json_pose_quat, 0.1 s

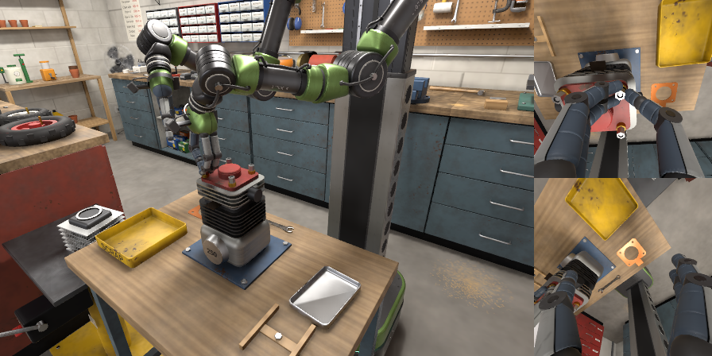R 535 -335 310, 0 0 -100, -59 -81 0, 126, tips 0 -75 146, 12 74 147, -12 74 147. L 585 -146 253, 7 0 -100, -17 -98 -1, 2, tips 0 9 144, 12 -9 146, -12 -10 147. Base. Camera 1027 395 549, -70 -56 -44, -61 79 -4
{"right": {"position": [0.535, -0.335, 0.310], "rotation": [0.000, 0.951, -0.310, 0.000], "gripper": 0.126, "thumb": [0.000, -0.075, 0.146], "index": [0.012, 0.074, 0.147], "middle": [-0.012, 0.074, 0.147]}, "left": {"position": [0.585, -0.146, 0.253], "rotation": [0.001, -0.996, 0.087, -0.036], "gripper": 0.002, "thumb": [0.000, 0.009, 0.144], "index": [0.012, -0.009, 0.146], "middle": [-0.012, -0.010, 0.147]}, "base": [0.000, 0.000, 0.000]}

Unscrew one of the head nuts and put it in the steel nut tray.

{"right": {"rotation": [0.000, 0.951, -0.310, 0.001]}, "left": {"position": [0.588, -0.147, 0.254], "rotation": [0.004, -0.972, -0.234, -0.014], "gripper": 0.000, "thumb": [0.000, 0.000, 0.140], "index": [0.012, -0.004, 0.143], "middle": [-0.012, 0.001, 0.142]}}
